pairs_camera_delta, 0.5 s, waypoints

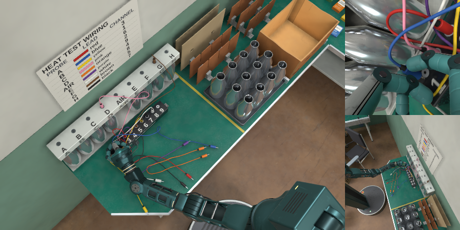R -275 123 1488, -53 -54 66, 19 68 71, 22, tips 0 30 106, 13 8 136, -11 6 136. Base. Camera 1505, 1 -39 -92

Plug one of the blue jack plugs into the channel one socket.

position x=+6 y=+6 z=-2 grip=-15 thumb thumb_x=+0 thumb_y=+0 thumb_z=-1 index index_x=-9 index_y=-5 index_z=-6 middle middle_x=+10 middle_y=-6 middle_z=-8 | base forward=+7 left=+0 turn_left=-0.4
